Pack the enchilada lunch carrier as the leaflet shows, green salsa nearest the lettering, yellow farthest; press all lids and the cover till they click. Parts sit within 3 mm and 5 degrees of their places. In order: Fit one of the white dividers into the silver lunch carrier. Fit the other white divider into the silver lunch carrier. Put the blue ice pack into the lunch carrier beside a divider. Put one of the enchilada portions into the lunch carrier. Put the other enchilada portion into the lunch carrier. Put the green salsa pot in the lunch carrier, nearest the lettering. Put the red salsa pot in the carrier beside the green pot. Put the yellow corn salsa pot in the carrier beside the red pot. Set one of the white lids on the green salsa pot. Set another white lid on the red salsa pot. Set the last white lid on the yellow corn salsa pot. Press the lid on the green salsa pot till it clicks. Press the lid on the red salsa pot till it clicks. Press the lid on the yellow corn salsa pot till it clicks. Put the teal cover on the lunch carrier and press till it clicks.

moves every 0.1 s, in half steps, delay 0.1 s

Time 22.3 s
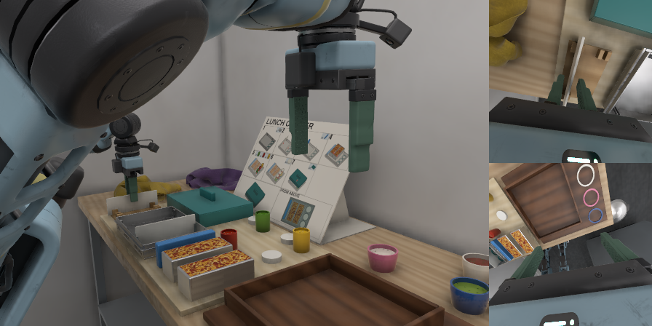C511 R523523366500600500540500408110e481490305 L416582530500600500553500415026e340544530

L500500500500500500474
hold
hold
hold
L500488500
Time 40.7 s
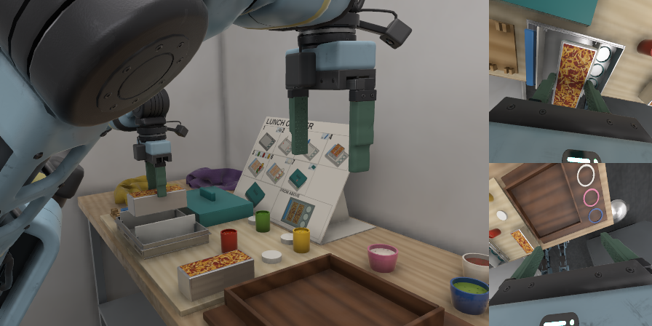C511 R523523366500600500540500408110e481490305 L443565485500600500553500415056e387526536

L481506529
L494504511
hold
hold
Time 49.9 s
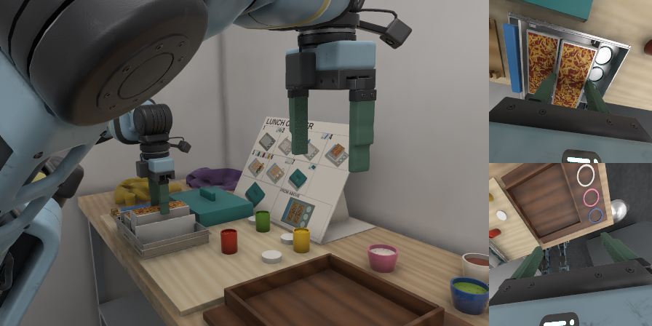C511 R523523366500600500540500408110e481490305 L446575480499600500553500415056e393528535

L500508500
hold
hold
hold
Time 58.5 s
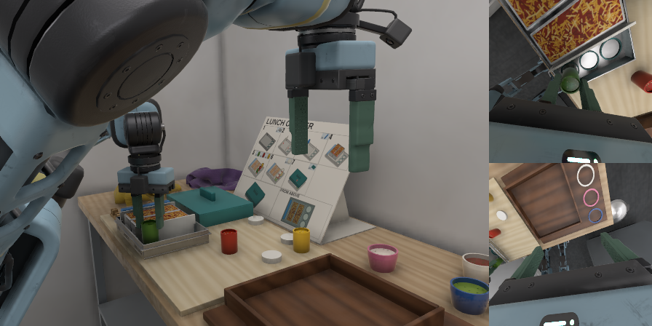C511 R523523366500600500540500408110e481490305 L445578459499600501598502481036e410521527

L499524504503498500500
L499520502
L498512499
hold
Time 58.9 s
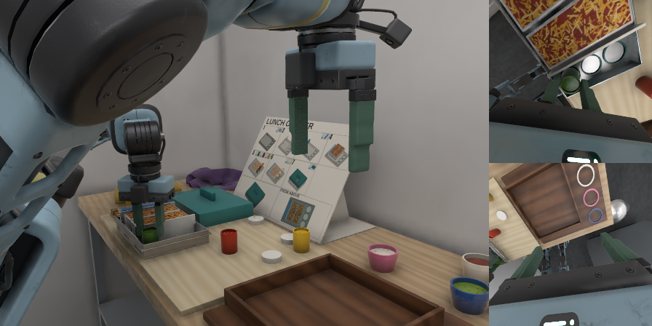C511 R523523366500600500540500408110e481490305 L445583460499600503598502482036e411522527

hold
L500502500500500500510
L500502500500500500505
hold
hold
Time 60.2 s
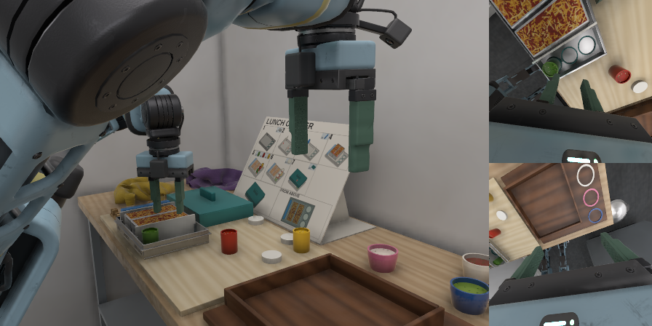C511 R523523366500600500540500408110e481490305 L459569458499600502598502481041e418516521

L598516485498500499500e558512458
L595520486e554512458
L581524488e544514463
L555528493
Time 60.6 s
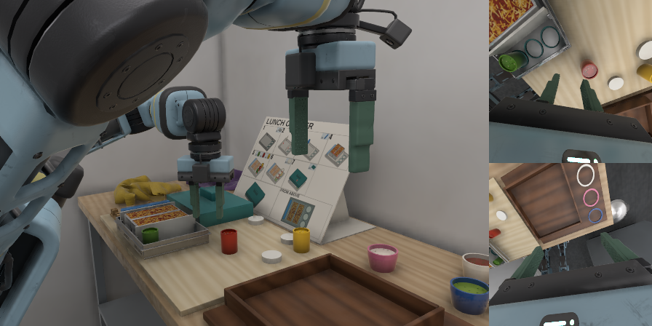C511 R523524366500600500540500408110e481490305 L480572454498600501598502481041e431518512

L530524497
L510512500
hold
L500500500
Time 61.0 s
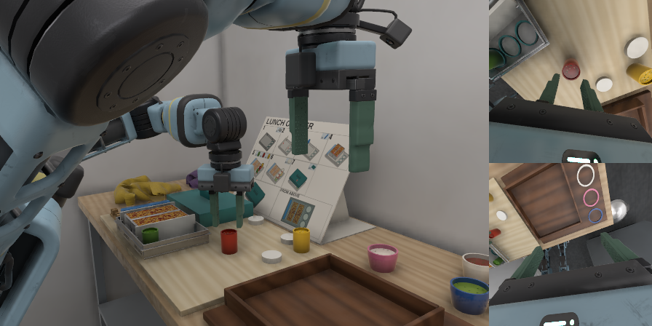C511 R523523366500600500540500408110e481490305 L488576453498600501598502481041e435521508

hold
hold
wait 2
L500516510498500499511
L501532518
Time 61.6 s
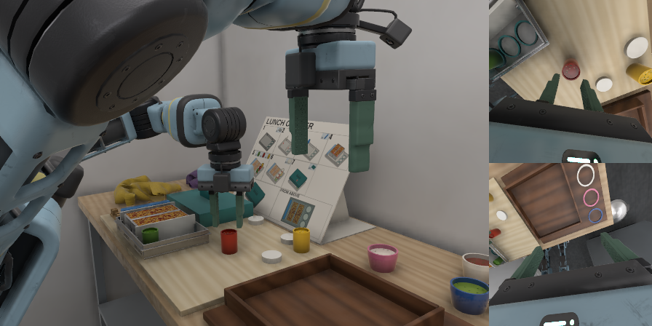C511 R523523366500600500540500408110e481490305 L488576453499600501598501481041e435521508

L501536516
L501528506500502500500
L500516500
L500506500500500500500
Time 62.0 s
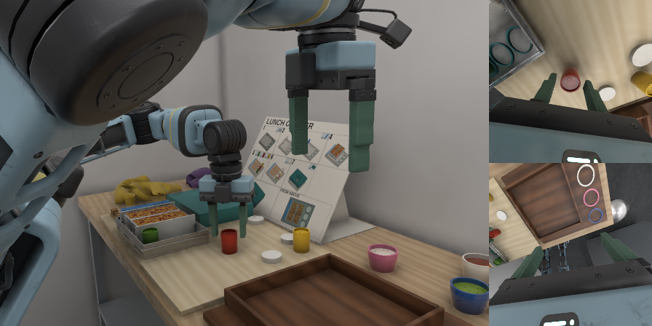C511 R523523366500600500540500408110e481490305 L489583456499600500598501480052e435525511

L500500500
hold
L500500500500500500481
hold
hold
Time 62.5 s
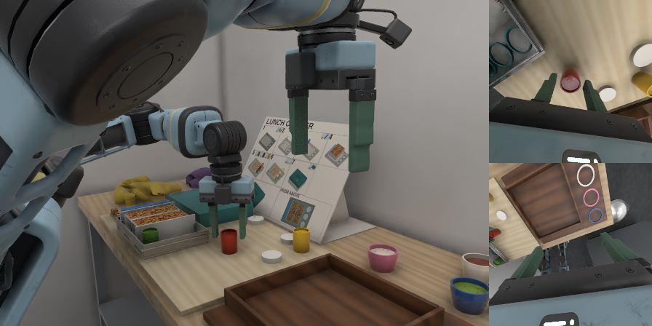C511 R523523366500600500540500408110e481490305 L489584456499600500598501481044e435525511

hold
L500496500
L500476500500500500497
L497452500
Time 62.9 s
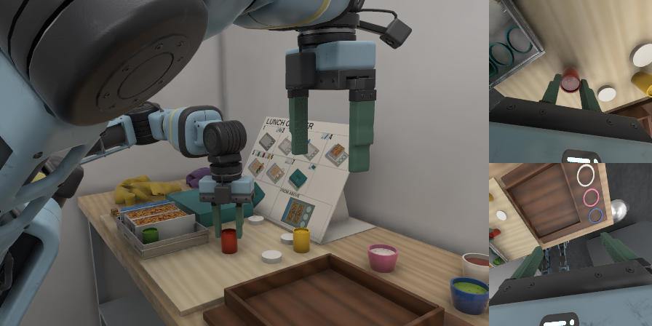C511 R523523366500600500540500408110e481490305 L489583456499600500598501481036e435525511

L485430504
L467420508e472456511
L440438518e454464528
L417464526e441482543
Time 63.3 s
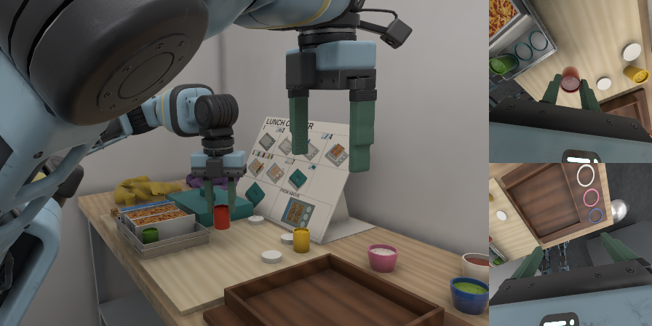C511 R524523366500600500540500408110e481490305 L483568457500600500598500480036e431518512

L405490527e434494549
L405506527502498501500
L415530524
L429550519
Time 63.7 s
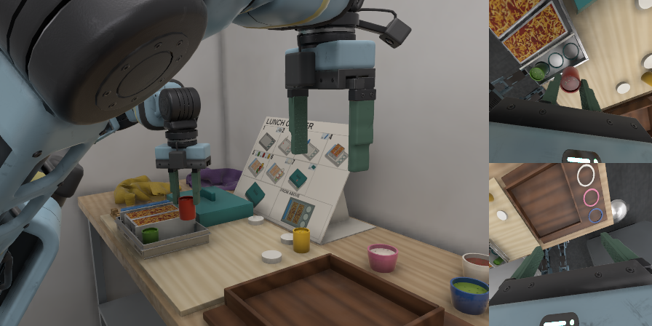C511 R523523366500600500540500408110e481490305 L463566463500600501598500481036e417516522

L457554511
L484546505
L497528500
hold
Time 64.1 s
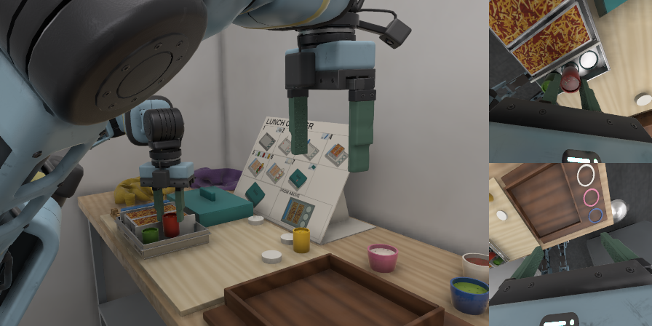C511 R523523366500600500540500408110e481490305 L455577466499600501598501481036e410522528

hold
L500500500
hold
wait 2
L499510502
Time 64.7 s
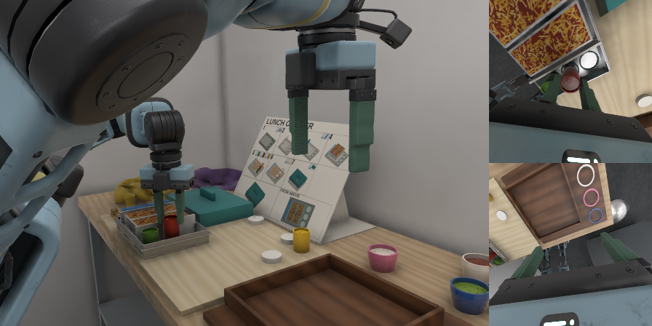C511 R523523366500600500540500408110e481490305 L455578465499600501598501481036e411522528

L499520502
L499524502
L500522500
L500512500
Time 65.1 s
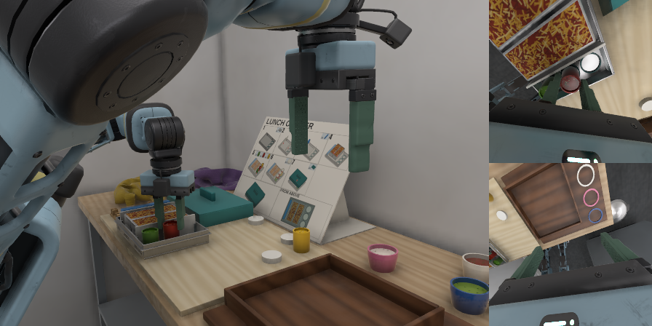C511 R523523366500600500540500408110e481490305 L455582466499600501598501481036e411524528

hold
hold
L500502500500500500510
L500502500500500500505
hold
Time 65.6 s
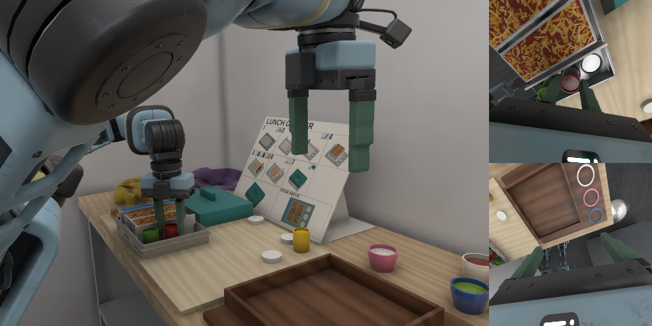C511 R523523366500600500540500408110e481490305 L455583466499600501598501481037e411525528

hold
L500486500
L500462500e494478498
L515444496e503464490
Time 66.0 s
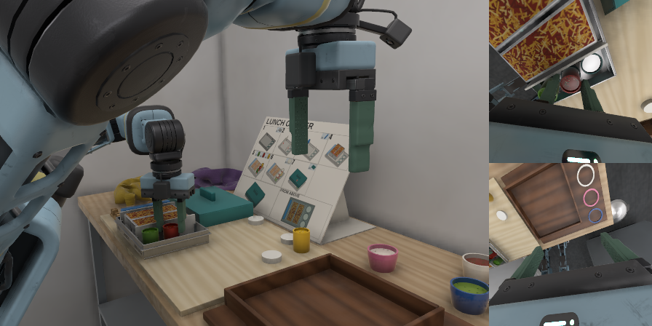C511 R523523366500600500540500408110e481490305 L455582466499600501598501481041e411525528

L539436491
L564446487
L583472484
L593494484
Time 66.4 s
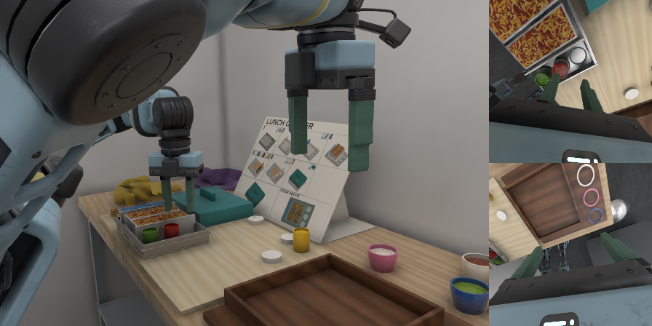C511 R523523366500600500540500408110e481490305 L463569464499600501598501481041e415518524

L595504483
L595508483
L595510483e559504447
L595510483e556506444
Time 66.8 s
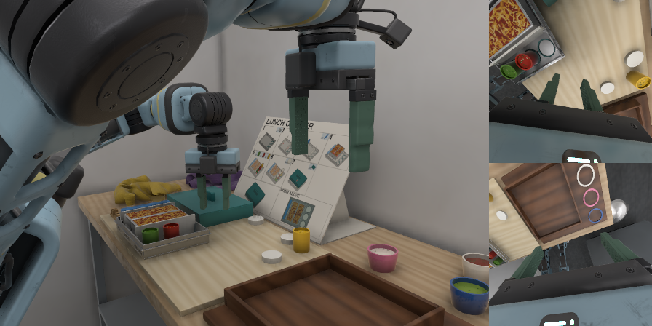C511 R523523366500600500540500408110e481490305 L484569460499600501598502481041e429519514

L595510483e554508440
L595510483e554512433
L596510484e556518424
L592510483e549514420
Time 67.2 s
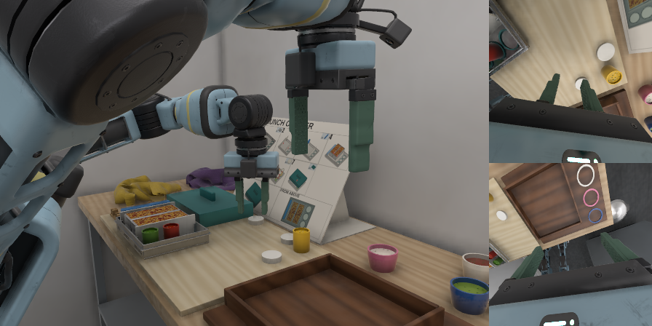C511 R523524366500600500540500408110e481490305 L505571456498600500598502481041e442520500

L583512484
L574516487
L553522492
L534524495
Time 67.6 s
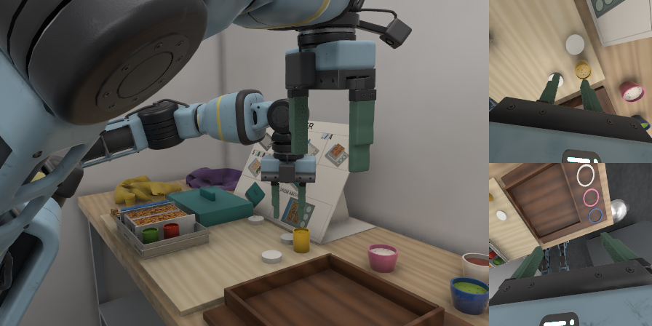C511 R523523366500600500540500408110e481490305 L523573453498600500598502481041e453524481

L517516500
hold
hold
L500500500
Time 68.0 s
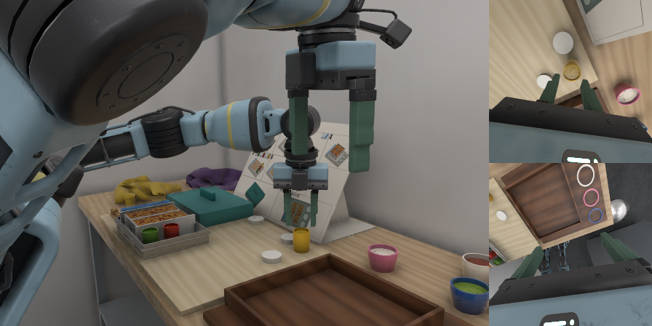C511 R523523366500600500540500408110e481490305 L528576452499600500598501481041e455527475

hold
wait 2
L501516508498500499511
L504532515
L503534512
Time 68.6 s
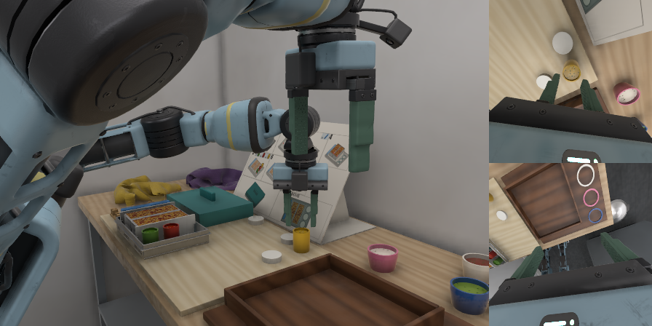C511 R523523366500600500540500408110e481490305 L528578452500600500598500481046e455528476

L502528504
L500516500
hold
hold
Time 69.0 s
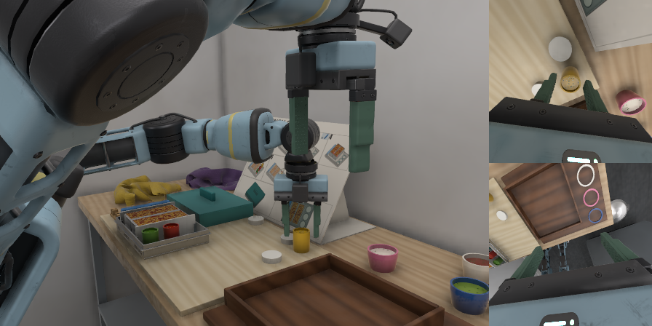C511 R523523366500600500540500408110e481490305 L528583454500600499598500481052e455531477

L500500500500502500481
hold
hold
hold
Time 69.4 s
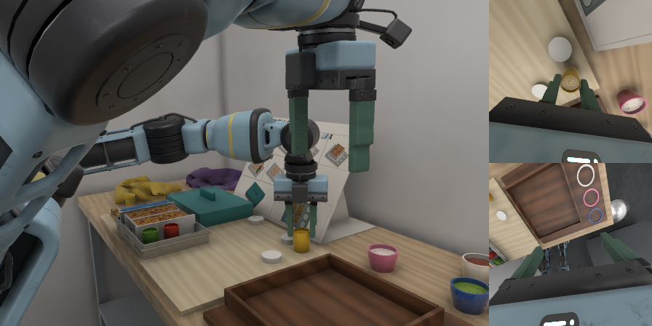C511 R523523366500600500540500408110e481490305 L528583454500600499598500480036e455531478

L500496500
L500476500
L498454499
L486432502
L471422509e483450527
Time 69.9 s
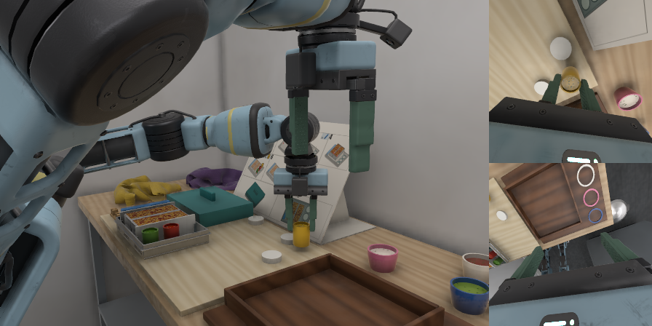C511 R524523366500600500540500408110e481490305 L528578454500600499598500480036e455529477

L448438516
L427464521499498502500
L414482526
L408494527
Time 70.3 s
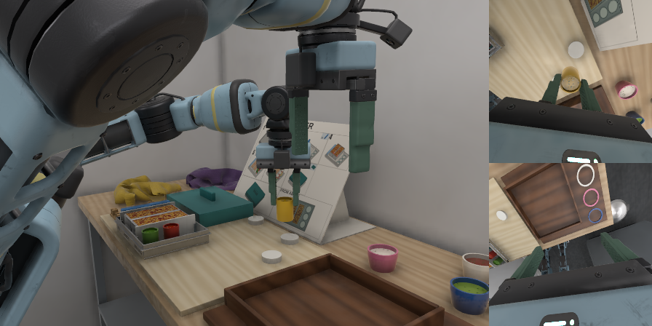C511 R523523366500600500540500408110e481490305 L518566457500600500598500481036e448520489

L407500526e440490582
L404500526e435486574
L404500526502500501500
L405502527
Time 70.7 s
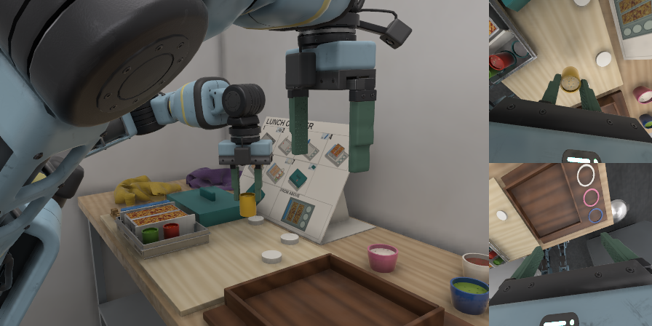C511 R523523366500600500540501408110e481490305 L497565463500600500598500481036e434517508

L405506527
L407508526
L415526524
L430548521
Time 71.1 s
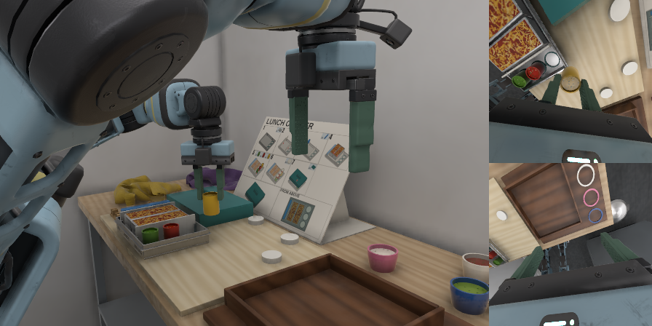C511 R523523366500600500540500408110e481490305 L476566469500600501598500481036e419518521

L456556512e467522525
L482550504
L497530500
hold
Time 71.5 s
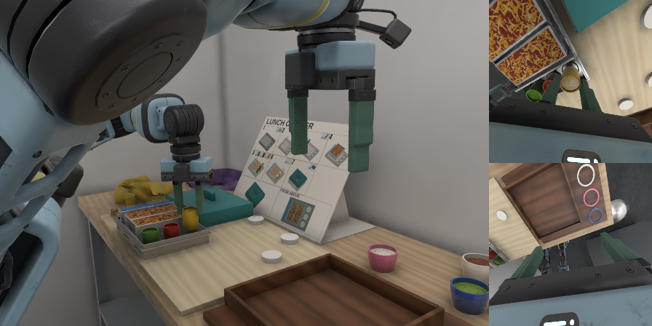C511 R523523366500600500540500408110e481490305 L465576472500600501598501481036e412523527

L500500500
hold
hold
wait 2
L500510500
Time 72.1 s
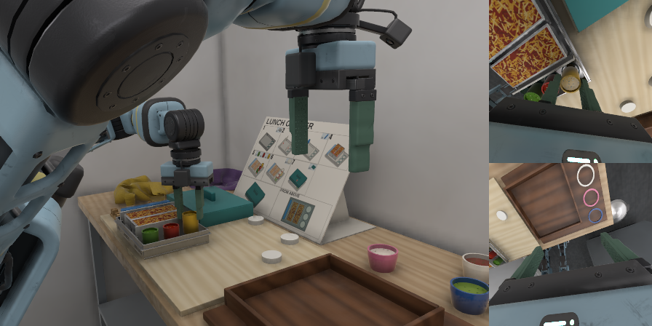C511 R523523366500600500540500408110e481490305 L466578472500600501598501481036e412523527

L500520500
L500524500
L500520500
L500512500
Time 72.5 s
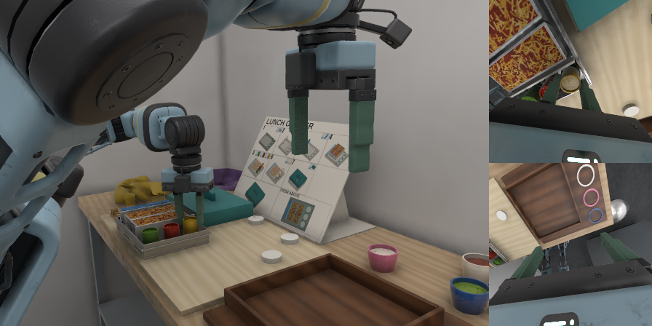C511 R523523366500600500540500408110e481490305 L466582472499600501598501481036e412525527

hold
hold
L500502500500500500510
L500502500500500500505
hold
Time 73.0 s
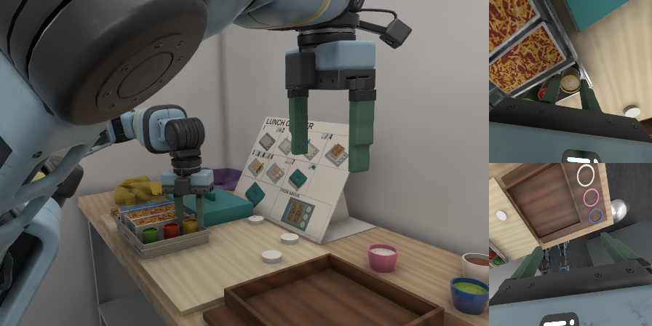C511 R523523366500600500540500408110e481490305 L466583472500600501598500481039e412526528

hold
L501484498
L503458500
L519444511
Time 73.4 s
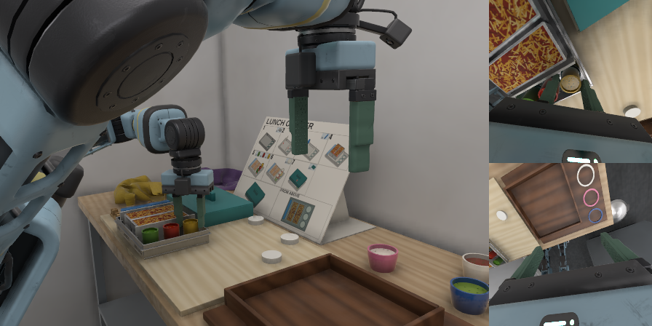C511 R523523366500600500540500408110e481490305 L466582472500600501598501481041e412526527

L545446530
L566468546e518484486
L578500553
L583522556
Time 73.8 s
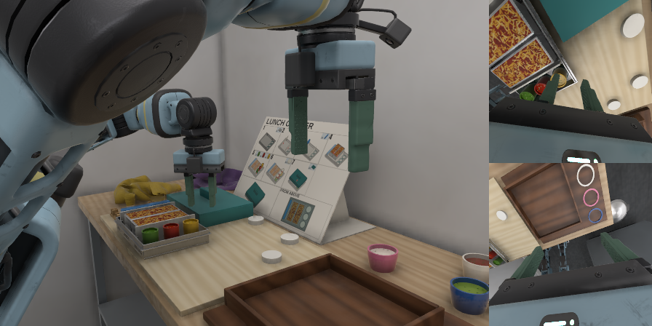C511 R523523366500600500540500408110e481490305 L474571478499600500598501481041e414522525

L585532557
L583534556
L581538555
L567540547500500500500e539520474
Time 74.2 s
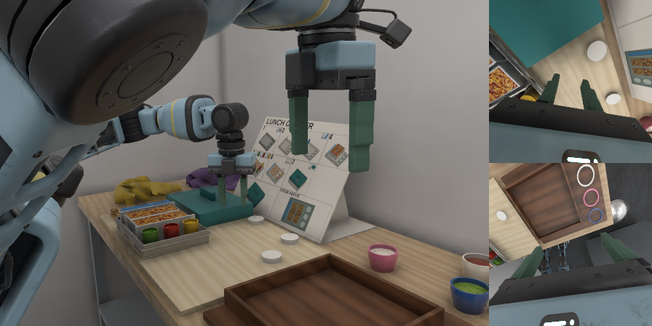C511 R523523366500600500540500408110e481490305 L493577490499600500598501481041e423526521

L546540532e530516480
L525530516
hold
L502502501
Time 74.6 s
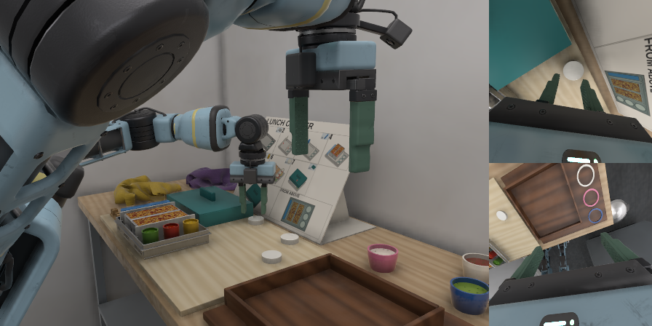C511 R524523366500600500540500408110e481490305 L504584497499600499598501481041e430530517

hold
hold
hold
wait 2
L502512507502500501515
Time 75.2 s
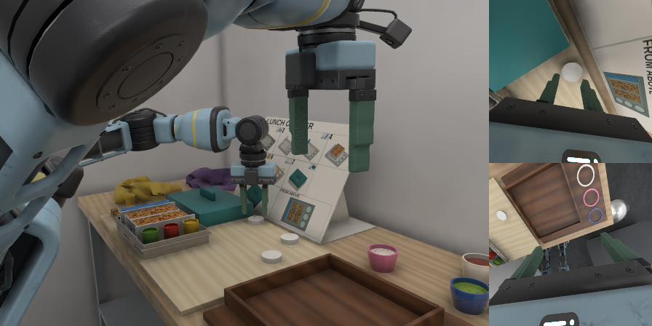C511 R523523366500600500540500408110e481490305 L504585498499600500598501481041e430530517

L504526515
L505528514
L502522507
L502512501
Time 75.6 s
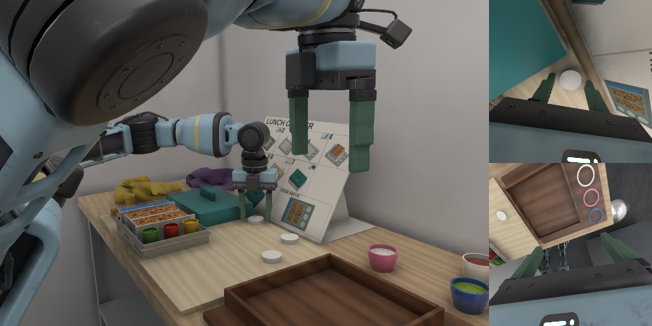C511 R524523366500600500540500408110e481490305 L505589500499600500598501481056e430532517

L500504500
hold
hold
L500500500500500497483
hold
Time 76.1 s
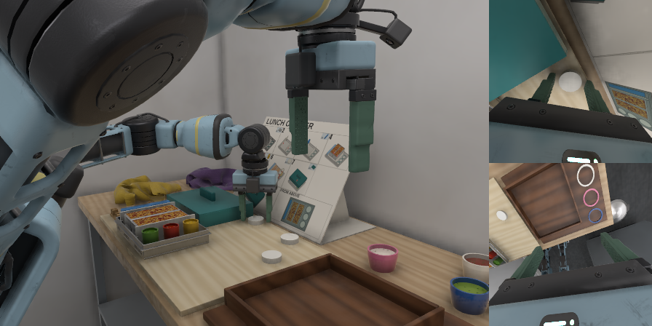C511 R523523366500600500540500408110e481490305 L505590500499600500598501481056e430533517

L500500500500500500500
L500500500
L498496499
L497474498500500500497
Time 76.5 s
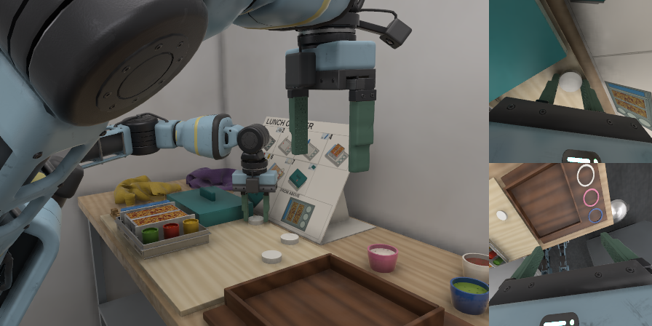C511 R523523366500600500540500408110e481490305 L505590500500600500598500481042e430533517

L492450494500500500497
L469438477503500500497
L442440460506500499500e462460522
L425460450508500499500e458464524
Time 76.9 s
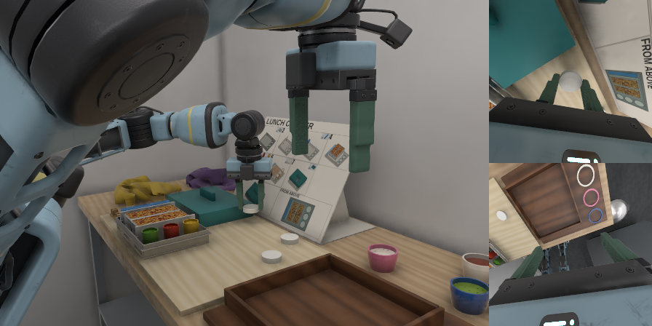C511 R524523366500600500540500408110e481490305 L500580496500600502598500481042e428529518

L418480442508500499500e458476524
L413492439510500500500e467484518
L413494439510500500500e474482511
L412496438510500500500e481480506
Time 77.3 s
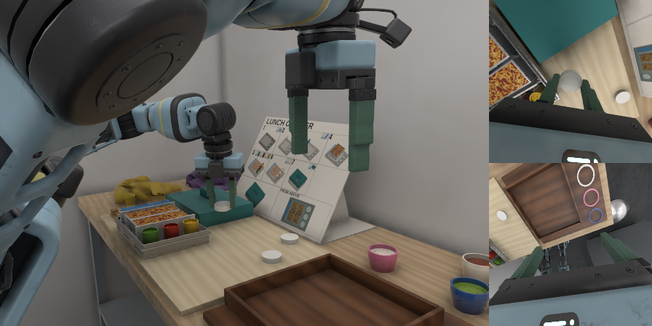C511 R523523366500600500540500408110e481490305 L482575484501600510598501481042e419523523

L412494438510500500500e487478501
L412494438510500500500e495480496
L413496439510500500500e504474488
L415496437510500500500
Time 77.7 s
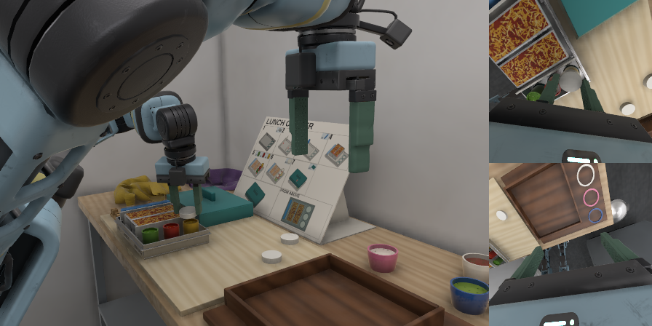C511 R523523366500600500540500408110e481490305 L462574471503598518598501481042e416518524

L416500438507500500500
L433506453506500499500
L454510468
L476508482
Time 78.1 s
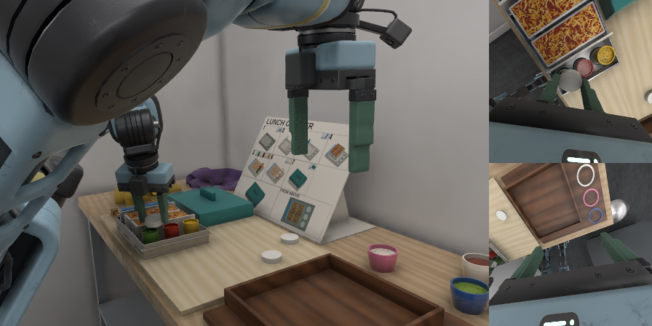C511 R523523366500600500540500408110e481490305 L446574460504597524598501481042e419513519

hold
hold
hold
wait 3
L500502500502500501500
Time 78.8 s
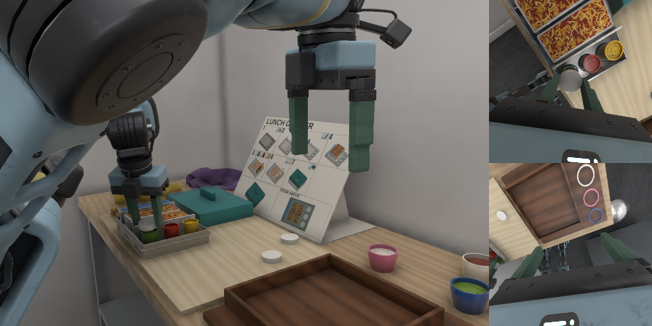C511 R523523366500600500540500408110e481490305 L444575458503597524598501481042e420512518

L502506501
L502510501
L500510500500498500500
L499508502
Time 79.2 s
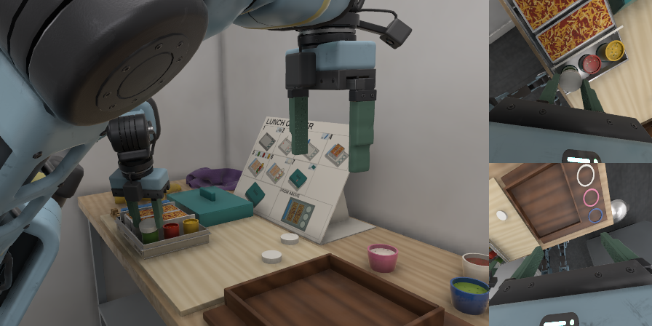C511 R523523366500600500540500408110e481490305 L444577458503597525598502481042e421513518

L500506503
L501502506
L501500506
L501500506496500499500
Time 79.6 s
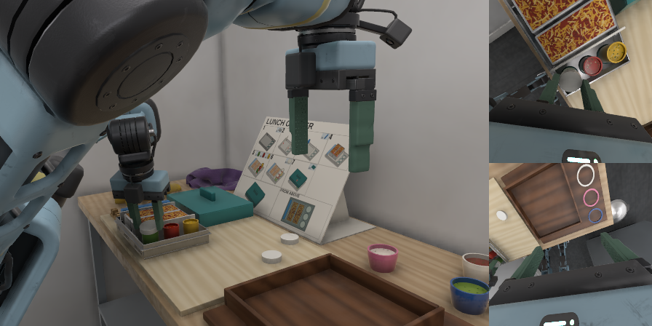C511 R523523366500600500540500408110e481490305 L444578459503597525598502482042e421514519

L502502504483500503500
L500504503474500505500
L500504503471500506500
L502504501474500505500
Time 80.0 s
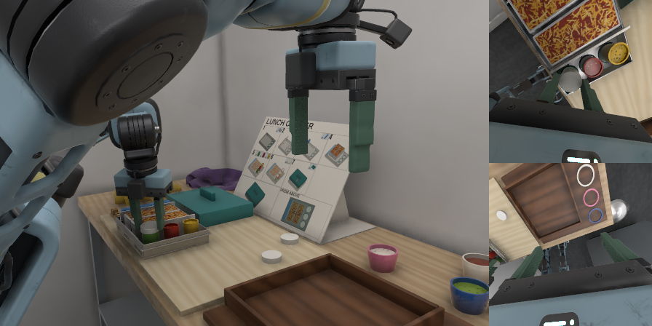C511 R523523366500600500540500408110e481490305 L445578460500599511598502482042e415518524

L501506498483500503500
L500506497
hold
L498500499
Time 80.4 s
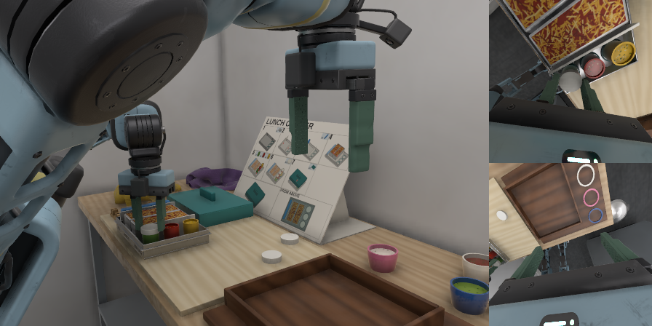C511 R523523366500600500540500408110e481490305 L445579460498600500598502481042e410522528

hold
hold
L500500500502500501504
hold
